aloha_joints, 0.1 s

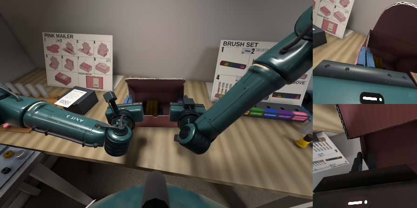R joints 115 12 -141 129 -164 95 145, 493 -104 906, 98 -4 -19, 5 100 4, 16. L joints 86 32 -111 130 -5 -100 112, 490 100 909, 98 4 -18, 6 -100 7, 2. Torso joints 285. Base. Head 0 42. Camera 113 -1 1220, 74 0 -67, -1 -100 0
[1.493, 0.559, -1.940, 2.265, -0.084, -1.745, 1.950, 0.02, 2.014, 0.212, -2.466, 2.260, -2.868, 1.659, 2.539, 0.15, 0.285, 0.000, 0.000, 0.000, -0.006, 0.733]

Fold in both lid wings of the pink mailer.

[1.492, 0.559, -1.937, 2.264, -0.075, -1.743, 1.951, 0.00, 2.059, 0.241, -2.426, 2.372, -2.793, 1.679, 2.539, 0.15, 0.285, 0.000, 0.000, 0.000, -0.005, 0.732]
